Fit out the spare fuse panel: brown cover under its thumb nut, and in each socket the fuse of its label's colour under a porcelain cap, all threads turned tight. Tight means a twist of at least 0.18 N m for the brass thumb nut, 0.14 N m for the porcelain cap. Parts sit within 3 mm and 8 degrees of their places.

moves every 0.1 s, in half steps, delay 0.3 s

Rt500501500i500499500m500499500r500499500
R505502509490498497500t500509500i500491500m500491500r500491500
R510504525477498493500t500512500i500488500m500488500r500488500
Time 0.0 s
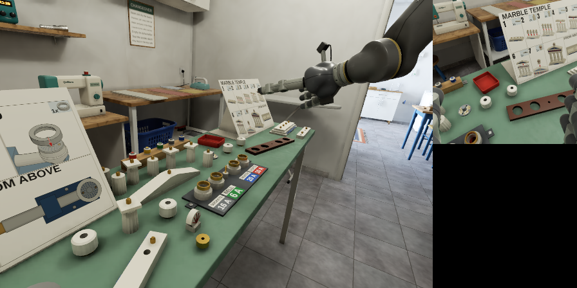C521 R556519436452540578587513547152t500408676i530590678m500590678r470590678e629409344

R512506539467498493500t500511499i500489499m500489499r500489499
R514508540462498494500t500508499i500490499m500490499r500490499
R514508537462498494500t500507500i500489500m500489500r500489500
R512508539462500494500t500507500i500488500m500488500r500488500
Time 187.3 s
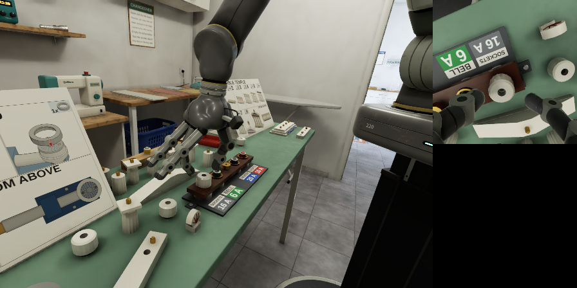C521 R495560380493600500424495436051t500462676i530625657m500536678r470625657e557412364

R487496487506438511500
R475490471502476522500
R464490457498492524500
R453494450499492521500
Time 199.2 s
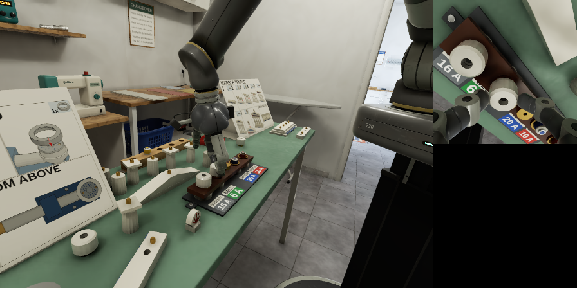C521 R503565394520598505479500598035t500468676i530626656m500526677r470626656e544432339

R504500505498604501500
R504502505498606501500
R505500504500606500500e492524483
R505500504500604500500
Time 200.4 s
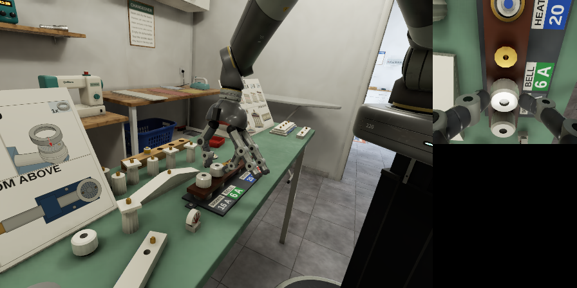C521 R504566394487598483579500438035t500469676i530626656m500527677r470626656e539450325

R504500505500500500500
hold
hold
R505500504502498499500t500499500m500490497r500501499
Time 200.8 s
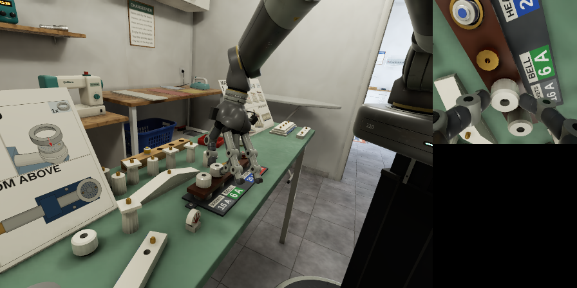C521 R504566394482598488555500417035t500470676i530626656m500528677r470626656e542456317

R505498504t500499500m500498500
Rm500501500r500501500
Rt500499500m500503500
Rt500497500m500503500
R501500502502496499500m500503500
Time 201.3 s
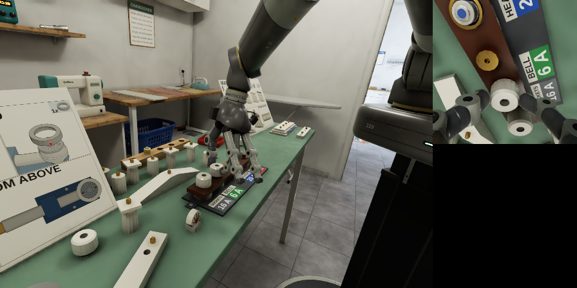C521 R504565394482598488555500417036t500468676i530626656m500528677r470626656e542456317

R500490500503488500500t500497500r500499501
R500482500504472502500t500497500m500501500r500499501
R500486500504440499500i500499501m500501500
R498494501505410496500
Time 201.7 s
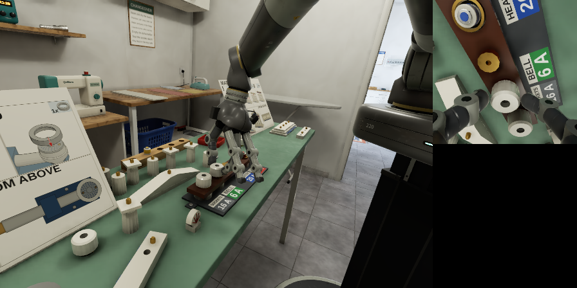C521 R504565395483598488556500417042t500467676i530626656m500532678r470626655e542456317

R496500501505396496500
R497500500506394498500
R499498498506396498500
R499498498506396498500e503474523
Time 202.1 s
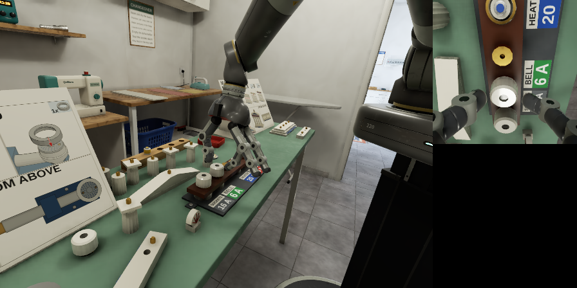C521 R504563395489598485586502449046t500464676i530625656m500533678r470625656e541448323

R499500498506396501500
R498500497505396504500
R499498498505396504500
R499498498505396504500
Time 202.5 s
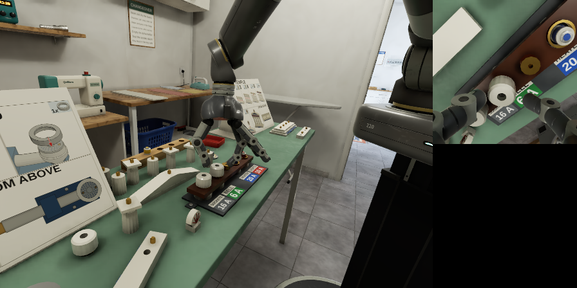C521 R504563395502599486596501528046t500464676i530625656m500533678r470625656e541441331

R500500497504396505500
R502500496502396506500e522462521
R502498499501396507500
R502500499501398507500
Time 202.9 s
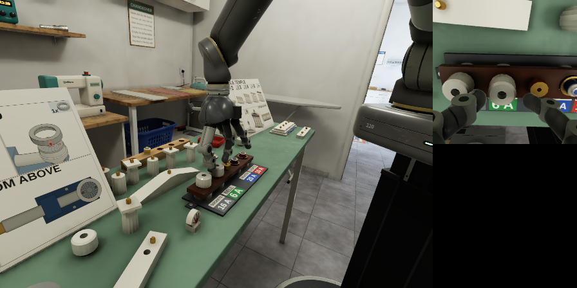C521 R504563395508600494555501584046t500464676i530625656m500533678r470625656e545433335

R503500500499398506500
R500498500496396505500
R500498500495396504500
R500500500497396502500
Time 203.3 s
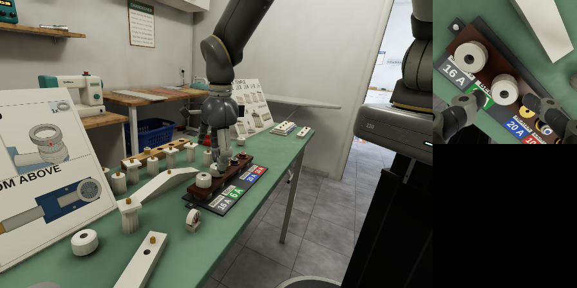C521 R504563394504600501468500595046t500464676i530625656m500533678r470625656e549424342

R500500500498396501500e510482545
R500498500498396501500
R500500500500396500500
R500500500500396500500
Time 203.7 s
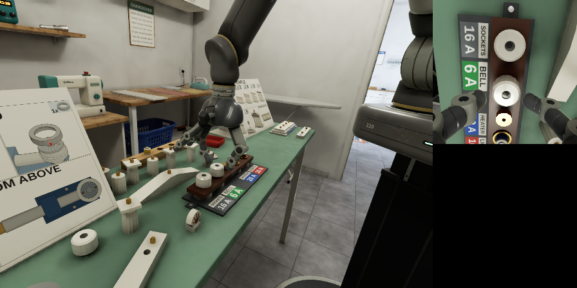C521 R504563394500600500409500542046t500464676i530625656m500533678r470625656e553417356

R500500500500396500500
R500498500500396500500
R500500500500396500500
R500500500500396500500e505496532
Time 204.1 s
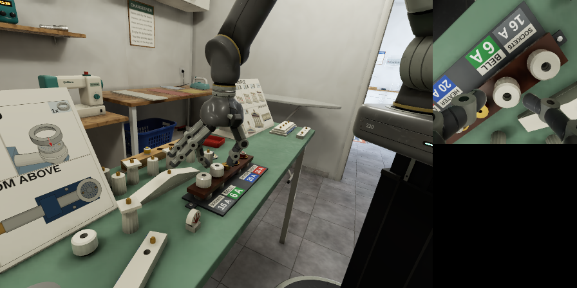C521 R504563394500600500404500472046t500464676i530625657m500533678r470625656e555414365

R500500500500396500500
R500500500500398500500
R500500500500396500500
R500502500500402500500
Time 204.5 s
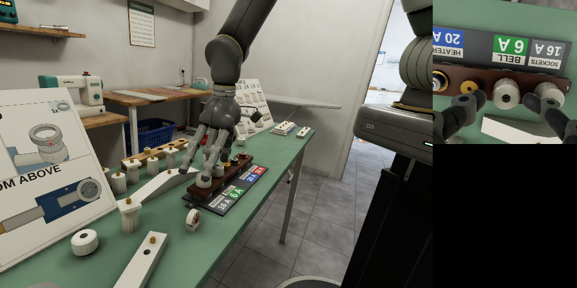C521 R504563394500600500463500407046t500464676i530625656m500533678r470625656e556412374

R500510500500430500500
R502518499500460500500
R500514500500484500500
hold
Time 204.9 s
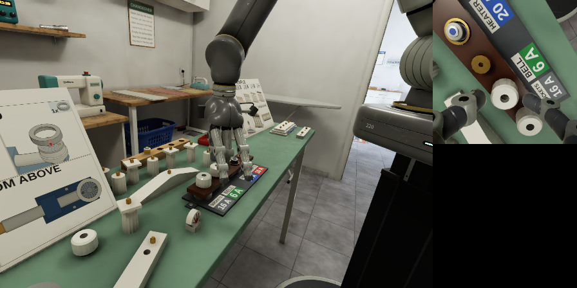C521 R504563394500600500540500408046t500464676i530625657m500533678r470625656e558411382

hold
hold
R500500497t500505500m500497501
Rm500496501
